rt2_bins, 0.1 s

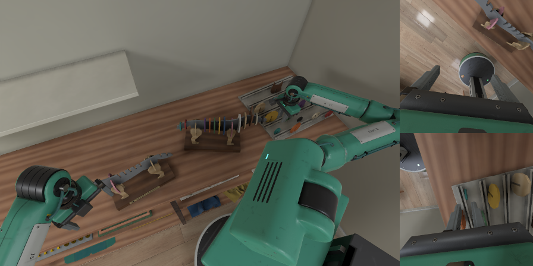R 223 -575 155, 0 1 -100, 88 -48 0, 22. L 477 252 381, -1 0 -100, 0 -100 0, 110. Base. Camera 122 159 994, 37 -41 -83, -78 -62 -4

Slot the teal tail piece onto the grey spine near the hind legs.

0 124 123 113 128 128 128 205 128 128 128 128 128 128 0 128 128 128
